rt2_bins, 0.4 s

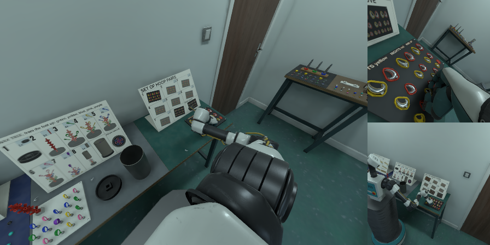R 291 -593 10, 0 -1 -100, -14 -99 1, 4, tips 17 33 106, 18 61 108, 7 43 74, -10 40 66, -22 39 59. Base. Head -48 47. Camera 46 -66 664, 45 -51 -74, -75 -66 0

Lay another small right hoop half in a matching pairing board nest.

0 129 129 141 128 128 130 244 128 128 128 128 128 128 128 128 128 128 128 128 128 128 128 128 128 128 128 128
